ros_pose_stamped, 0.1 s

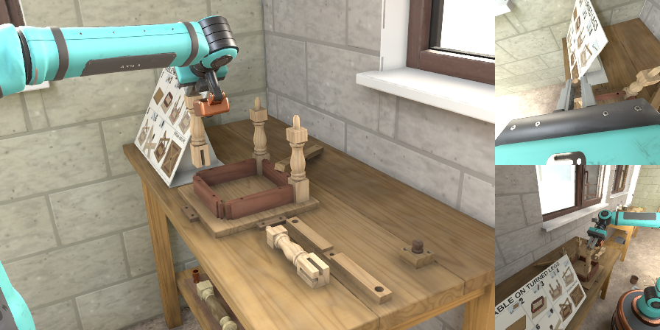R 475 388 300, -14 80 -58, 98 18 1, 14. Base. Camera 333 -767 570, 21 90 -39, 97 -25 -7
pose: {position: {x: 0.4755, y: 0.3882, z: 0.2999}, orientation: {x: -0.568, y: -0.683, z: -0.296, w: 0.350}}
gripper: {position: 0.0138}
base: {forward: 0.0000, left: 0.0000, turn_left: 0.000}

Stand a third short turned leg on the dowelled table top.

pose: {position: {x: 0.4534, y: 0.4153, z: 0.2766}, orientation: {x: -0.569, y: -0.683, z: -0.294, w: 0.351}}
gripper: {position: 0.0069}
